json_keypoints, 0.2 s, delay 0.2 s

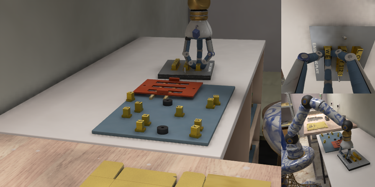R 463 -226 32, -1 5 -100, 92 -39 -3, 12, tips 0 -16 146, 13 7 146, -11 6 145. Base. Camera 165 1185 395, 32 -90 -31, -94 -33 -3
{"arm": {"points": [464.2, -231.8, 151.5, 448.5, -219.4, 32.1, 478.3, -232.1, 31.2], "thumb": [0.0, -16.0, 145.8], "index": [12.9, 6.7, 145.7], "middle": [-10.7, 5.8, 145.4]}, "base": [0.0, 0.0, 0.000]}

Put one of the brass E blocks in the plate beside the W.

{"arm": {"points": [464.4, -231.5, 151.3, 445.7, -217.7, 32.0, 481.6, -233.1, 30.9], "thumb": [0.0, -19.9, 146.0], "index": [15.3, 7.9, 145.8], "middle": [-13.1, 7.0, 145.5]}, "base": [0.0, 0.1, 0.000]}
